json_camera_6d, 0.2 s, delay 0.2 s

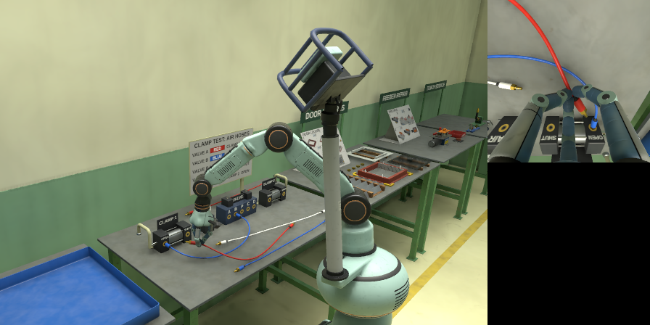R -175 324 1663, -7 94 33, -95 3 -30, 0, tips 0 -2 146, 11 8 146, -7 3 143. Base. Camera 932, 3 -95 -32
{"arm": {"position": [-0.175, 0.324, 1.663], "rotation": [0.291, 0.340, -0.894, -0.954, 0.034, -0.297], "gripper": 0.000, "thumb": [0.000, -0.002, 0.146], "index": [0.011, 0.008, 0.146], "middle": [-0.007, 0.003, 0.143]}, "base": [0.000, 0.000, 0.000]}

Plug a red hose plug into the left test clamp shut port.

{"arm": {"position": [-0.170, 0.319, 1.714], "rotation": [-0.003, 0.350, -0.937, -0.997, -0.073, -0.024], "gripper": 0.020, "thumb": [0.000, 0.020, 0.130], "index": [-0.016, -0.009, 0.125], "middle": [0.013, -0.008, 0.128]}, "base": [0.000, 0.000, 0.000]}
